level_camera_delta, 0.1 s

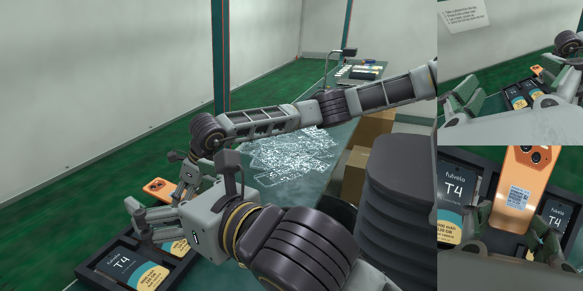R -97 501 709, -27 95 16, 47 -2 88, 78. L -77 251 374, -65 17 75, 74 -9 66, 112. Camera 565, -1 43 90, 100 2 0

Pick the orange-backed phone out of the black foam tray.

R501498501500500500486 L500500500500500500500
